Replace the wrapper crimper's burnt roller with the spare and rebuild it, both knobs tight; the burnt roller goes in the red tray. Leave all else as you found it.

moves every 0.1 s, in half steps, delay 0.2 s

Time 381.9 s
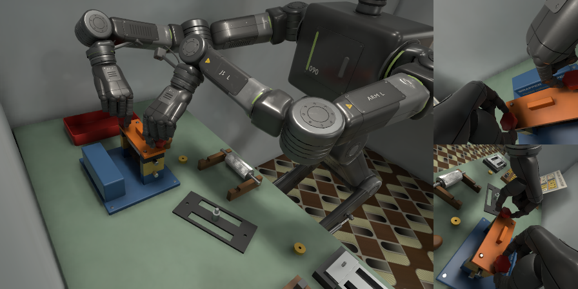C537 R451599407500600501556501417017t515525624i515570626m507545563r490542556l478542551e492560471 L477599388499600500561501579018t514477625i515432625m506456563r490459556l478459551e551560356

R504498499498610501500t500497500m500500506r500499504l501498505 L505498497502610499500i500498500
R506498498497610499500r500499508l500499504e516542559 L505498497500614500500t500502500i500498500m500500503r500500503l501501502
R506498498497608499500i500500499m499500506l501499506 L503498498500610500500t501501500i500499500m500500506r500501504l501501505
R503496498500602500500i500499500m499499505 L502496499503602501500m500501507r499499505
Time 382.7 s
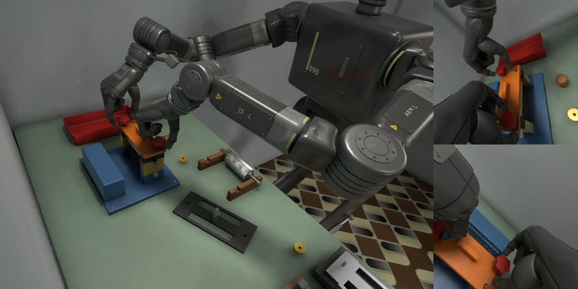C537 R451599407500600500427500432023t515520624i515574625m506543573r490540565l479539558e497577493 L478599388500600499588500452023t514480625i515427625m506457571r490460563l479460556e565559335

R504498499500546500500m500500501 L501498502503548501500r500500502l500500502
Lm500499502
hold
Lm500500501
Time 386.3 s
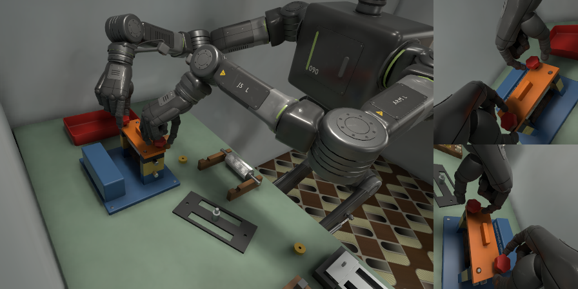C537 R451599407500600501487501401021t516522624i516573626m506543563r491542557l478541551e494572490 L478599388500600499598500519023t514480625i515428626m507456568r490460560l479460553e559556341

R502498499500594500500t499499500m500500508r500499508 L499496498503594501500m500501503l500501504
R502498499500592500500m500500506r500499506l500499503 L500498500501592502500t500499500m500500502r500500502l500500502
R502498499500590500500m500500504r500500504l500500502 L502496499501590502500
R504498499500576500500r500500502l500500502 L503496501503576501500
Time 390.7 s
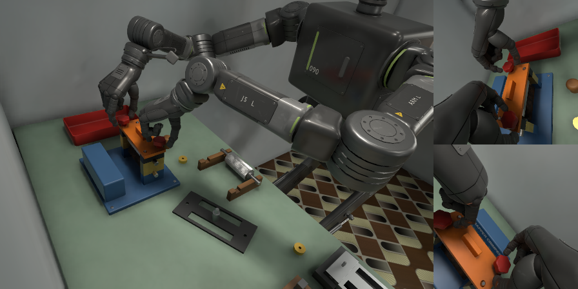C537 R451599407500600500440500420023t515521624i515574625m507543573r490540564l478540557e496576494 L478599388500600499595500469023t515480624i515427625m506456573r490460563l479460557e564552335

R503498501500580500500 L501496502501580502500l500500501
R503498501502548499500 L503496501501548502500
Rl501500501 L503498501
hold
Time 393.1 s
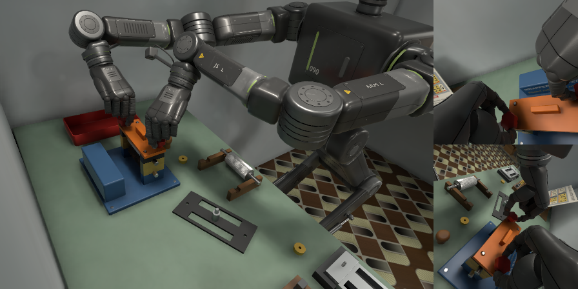C537 R451599407500600499576499434014t517527624i516567626m507544564r491541558l479540552e493554463 L478599388498600500538501592014t513475624i515435625m506456564r490459557l479460552e548554359

hold
Rt498517495i502480494r500501499l500501499 Lt506479494i503518494m500499499
R503496501500508500500t499508498i501491498l500500499 L501496502502506499500t503491498i501508498e501488494
R503496501500516500500t501500500i501500500r500500501l500499500 L501496502502516499500t500501500i500499500m500501501r500501501l500501501e503476486
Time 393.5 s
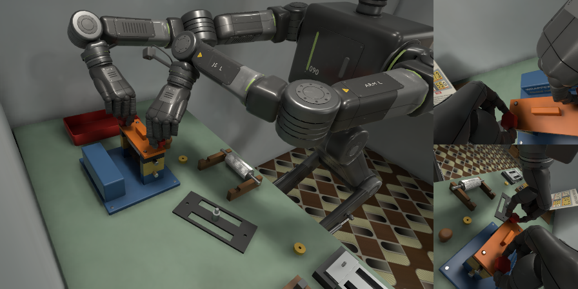C537 R451599407500600500577500436014t516527624i516567626m507545563r490542557l478541552e494552460 L478599388499600499536501593015t513475624i515435625m507455563r490458556l478459551e548554360

R501498502500536500500t501499500i501501500r500499501l500499501 L500496500500536500500m500501501
R501498502500556500500t501498500i500501500 L501496502500558500500t500502500i500499500
R504498502500570500500t500498500i499502500 L503500501501570497500t500502500i500498500
R504496499500582500500t500496500i500503500 L504498499501580497500t499503500i500496500
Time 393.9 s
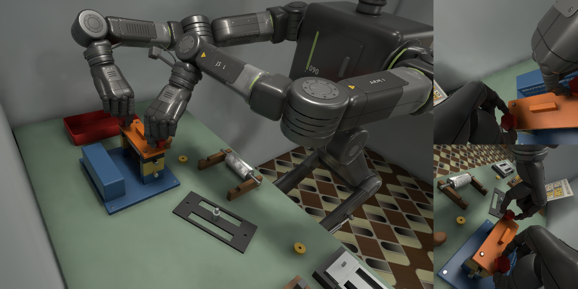C537 R451599407500600500565500424017t516525624i516570626m507545563r490541557l478541552e493557467 L478599388499600500552501585018t513477624i515433626m507456564r490459557l478460552e549551357

R504496499500596500500 L504498499500596500500t500504500i500494500m500501505r500500502l500500502
R504498499500606500500m500499502r500500501l501500501 L503498498500606500500t501502500i500496500m500500506r500499505l501501503
R504498499497608499500t499499500i499501499m500499506r500500503l501498503e520550554 L503498498500608500500m500500506r500500505e549500437
R504498499497606499500t499499500r500499504 L503498498503606501500t501499500m500500506l501501505
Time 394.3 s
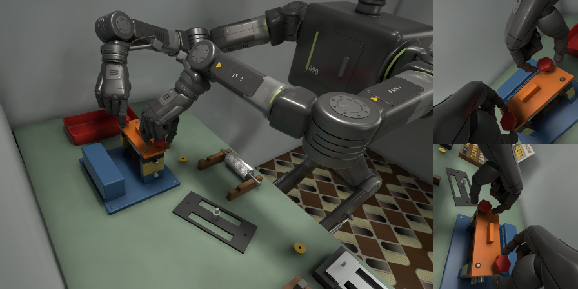C537 R451599407500600501510501400022t516522624i516573626m507545563r490541557l478541552e493570485 L478599388500600499592501540023t513480624i515428626m507457566r490460558l478460553e556551344

R503496498500598500500m499500506l500499505 L502496499503598501500t501499500r500500502
R502496499500592500500m499500506r500500502 L502496499501592502500r500500502
R503498498500588500500r500500502l500500503 L502498499501588502500r500500502l500500502
R502498499500584500500r500500502 L502498499502584499500r500500502
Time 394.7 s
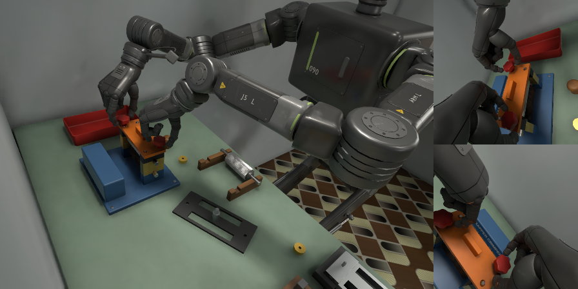C537 R451599407500600500442500419023t516521624i515573625m506544570r490540561l478539557e497577493 L478599388500600499595500470023t514480624i515426626m507457573r490459563l479461558e564551334

R503498498500584500500r500500502l501500502 L500498500502584499500r500500502
R503498501500562500500m500500501r500500502e501498463 L501498502501562502500
Rr500500502 L503498501501530502500
Rr500500502
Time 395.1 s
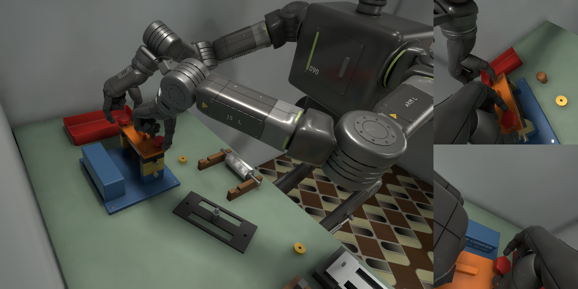C537 R451599407500600499407500464023t516521624i515574625m506543573r490540564l479539559e498580487 L478599388500600500563500422023t515480624i515426626m507457573r490459566l479461559e563554337

R503498501502500499500
L503498501
hold
R503498501500496500500t500503500i500497500 L503498501500496500500t500496500i500506500
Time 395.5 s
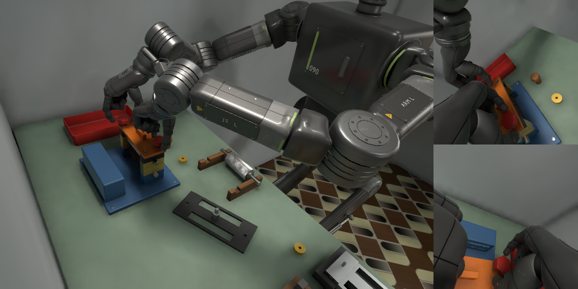C537 R451599407500600499404500471023t516521624i515574625m506543574r490540566l479539560e498580485 L478599388499600500558501418023t515480624i515426626m507457573r490459566l479461559e561555338

R503498501500486500500t500509500i500492500 L503498501500486500500t500491500i500511500
R503498501500472500500t499511500i500489500 L502498499500470500500t500488500i501514500
R503498501500446500500t499511500i500489500 L502498499498446501500t500489500i500502499e516480477
R501498502500426500500t499501499i500499499 L502498499500428500500t501495498i501509497
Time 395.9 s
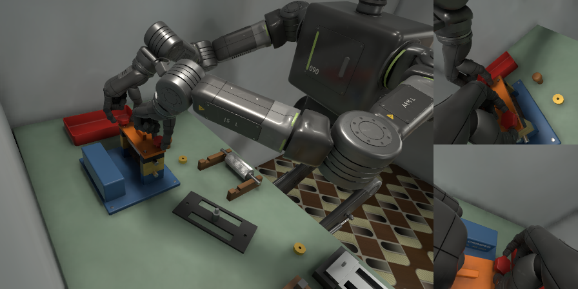C537 R451599407500600500407500464016t516525624i515569625m506543574r490540566l479539560e498579486 L478599388500600500563501422016t515475625i515432626m507457573r490459566l479461559e562555338

R501498502500416500500t500509497i502491497m500500498r500500498l500500498 L502498499500416500500t503487495i503517494m500500498r500500497l500500498e510486486
R500500500500414500500t501517494i503482494m500500497r500500497l500500497 L501498502501412502500t503481493i504525492m500500497l501500497
R500498500498412501500t501520494i503479494l501500497 L501498502501412502500t503480494m500500497r500500497
R503496501498404501500t501521494m500500497r500500497l501500497 L504496502501404502500t503479494m500500497r500500497l501499497
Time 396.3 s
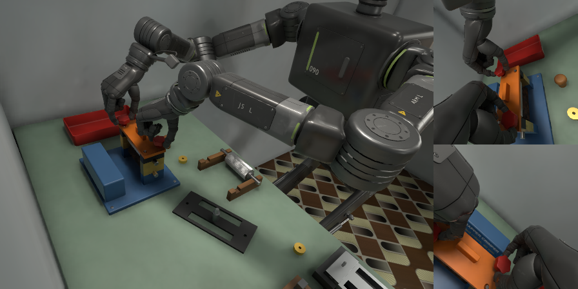C537 R451599407500600501436501423014t516527624i515568625m506543573r490540565l479539559e497578492 L478599388500600500593500463014t514474624i515433626m507457573r490459564l479461558e565551334

R503496501500396500500i503480494m500500497r500500497 L503496501502394499500m500500497e460498547
R502498499499390498500m500500497l500500498 L501496502500390500500m500500497r500500497l500500498
R502498499499390498500t500520494m500500497r500500497l500500498 L501496502500390500500i503521493m500500497r500500497l500500498e444498577
R503498501498404501500 L502496503500402500500
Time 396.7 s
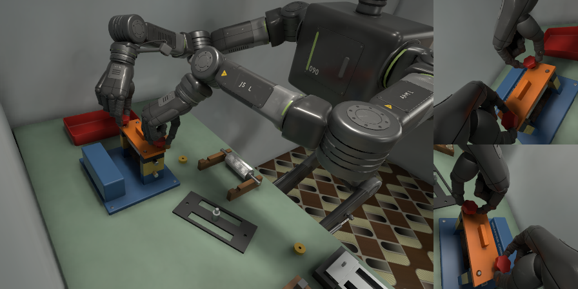C537 R451599407500600501499501400013t516527624i515568625m506543569r490540561l479539556e494573491 L478599388500600501595500531014t514475624i516435625m507457569r490459561l479460555e560551338

R502498499498422501500m500500497r500501497l500501498 L501496502500422500500t505479494m500500497r500499497l500499498
R502498499500436500500 L501496502500436500500
R502498499501444502500m500500497l500501498 L501496502500444500500e473492553
R504498499501462502500i503479493m500501498r499501498 L501496502499462498500t507478494m500499498r499499499l500499499
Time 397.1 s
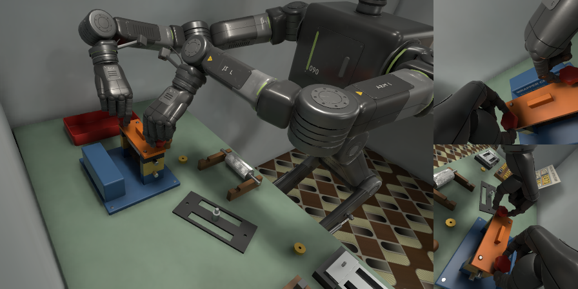C537 R451599407501600499559499419013t516527624i515568625m506544566r490541558l479540553e492562474 L478599388499600500559500581014t513475624i515435625m507457565r490459558l479460553e551551352

hold
hold
R503498501m500501499r500502499l500501499
hold
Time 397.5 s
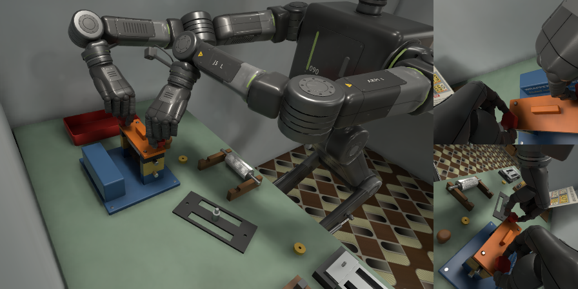C537 R451599407500600500575499434014t516527624i515567625m506544563r490542556l478541552e494553462 L478599388499600499540501592015t513475624i515435625m507456563r490458557l478459552e548551359

hold
R503498501500508500500t499511497i502488497 L499496503502508499500t503488497i501511497
R503498501500522500500t500501500i500499500r500499500 L499496503502520499500t500499500i500501500
R503498501500544500500t500499500i500501500l500499501 L501496502500546500500t500501500i500499500
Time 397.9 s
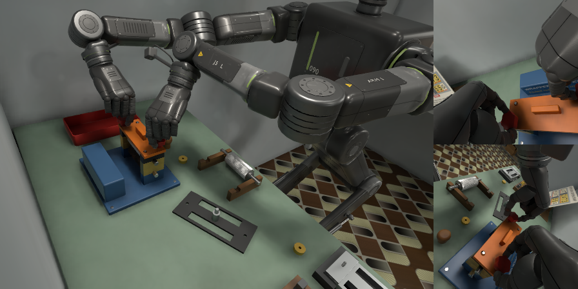C537 R451599407500600500575500433014t516527624i515567625m506545562r490543556l478542551e494553462 L478599388499600499540501592015t514475624i515435625m507456563r490458557l478459551e548551359

R503498501500566500500t501499500i500502500 L501498502500566500500t500502500i501499500e528490442
R503498501500580500500t501499500i500502500 L503498501500580500500t500502500i501499500
R503498501498594501500t501498500i500502500 L503498498502594499500t500502500i501498500
R503496501498606501500t500496500i500503500 L504498499502608499500t500504500i500494500m500501504r500500502l500501502e553496425
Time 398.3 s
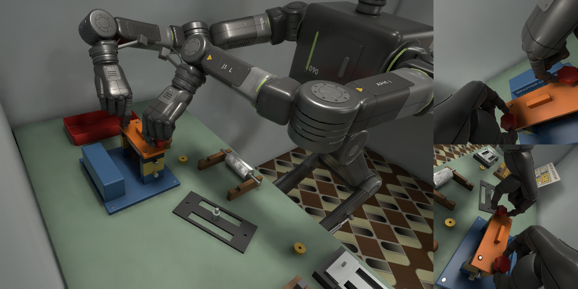C537 R451599407500600501547501412018t516525625i515570625m506545562r490542556l478541551e492563474 L477599388499600499569501572018t514477624i515432626m507456563r490458557l478459551e551550352

R504496499500612500500t500497500 L504498499500614500500t501503500m500501507r500501504l500501504
R506496498499610498500t500497500m500499502r500499502l501500501 L504496499500610500500t501501500i499497500m500501507r500501503l500501503e543490449
R505498497497600499500t499498500m500499506r500499504l501500503e514526517 L503498498501600502500m499500506r500501506l501502503
R503498498498590501500t499499500l501499503 L501496497503588501500m499500504l501502503
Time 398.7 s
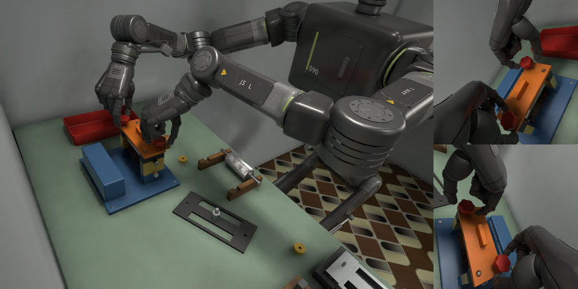C537 R451599407500600501475501403022t516522625i515573625m506545562r490542556l478541551e495573491 L478599389500600499600500506024t514481624i516427626m507457568r490459559l478460554e560548338

R502496499500586500500m500500506r500499506l501499506 L502498499503586501500m500500503r500501505
R502498499500584500500m500500506 L500498500503584501500r500500502
R502498499500582500500m500500502r500499504 L500498500500582500500r500500502l500500502
R504498499500568500500m500500502r500500502l500500502 L501496502500568500500m500499501r500500501
